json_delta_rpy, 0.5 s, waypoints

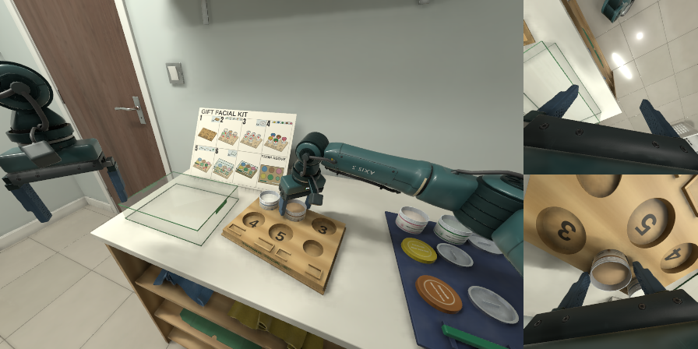R 547 -95 46, 20 7 -98, -35 94 -1, 76. L 399 350 174, 0 0 -100, -50 87 0, 110. Base. Camera 120 1 401, 87 1 -49, 1 -100 0

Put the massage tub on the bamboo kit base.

{"right": {"position": {"x": -6.9, "y": -63.0, "z": 50.7}, "rotation": {"roll": -0.7, "pitch": 2.1, "yaw": -7.6}, "grip": 0.73}, "left": {"position": {"x": -0.2, "y": -0.1, "z": 0.3}}, "base": {"forward": -0.1, "left": 0.1, "turn_left": 0.0}}
